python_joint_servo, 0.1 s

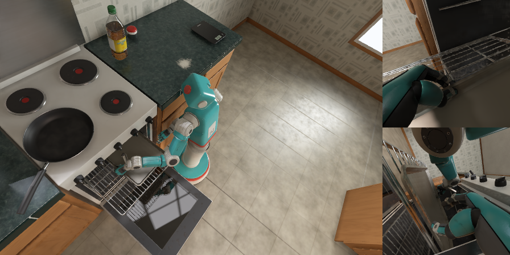R joints 37 1 -84 107 6 -35 -1, 189 217 614, 27 57 -78, -11 82 56, 30, tips 10 11 82, 15 51 83, 4 51 82, -6 27 43, -14 26 39. L joints 1 26 55 91 24 -51 58, 268 507 583, 65 1 -76, 4 -100 2, 0, tips 11 -21 81, 16 -34 83, 4 -29 81, -7 -29 37, -14 -28 33. Torso joints 99. Camera -138 621 1726, 18 -48 -86, -78 -60 18
right.servo_j([0.639, 0.024, -1.474, 1.875, 0.111, -0.607, -0.011])
right.gripper.move(0.030)
right.move_thumb(0.010, 0.011, 0.082)
right.move_index(0.015, 0.051, 0.083)
right.move_middle(0.004, 0.051, 0.082)
right.move_ring(-0.006, 0.027, 0.043)
right.move_little(-0.014, 0.026, 0.039)
left.servo_j([0.021, 0.449, 0.968, 1.583, 0.420, -0.897, 1.013])
left.gripper.move(0.000)
left.move_thumb(0.011, -0.021, 0.081)
left.move_index(0.016, -0.034, 0.083)
left.move_middle(0.004, -0.029, 0.081)
left.move_ring(-0.007, -0.029, 0.037)
left.move_little(-0.014, -0.028, 0.033)
torso.move(0.099)

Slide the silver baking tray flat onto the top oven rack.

right.servo_j([0.663, 0.097, -1.458, 2.021, 0.141, -0.683, -0.004])
right.gripper.move(0.032)
right.move_thumb(0.010, 0.010, 0.082)
right.move_index(0.015, 0.052, 0.083)
right.move_middle(0.004, 0.052, 0.082)
left.servo_j([0.035, 0.499, 0.974, 1.497, 0.457, -0.864, 0.984])
left.move_thumb(0.018, -0.058, 0.052)
left.move_index(0.008, -0.009, 0.064)
left.move_middle(0.003, -0.020, 0.074)
left.move_ring(-0.006, -0.028, 0.037)
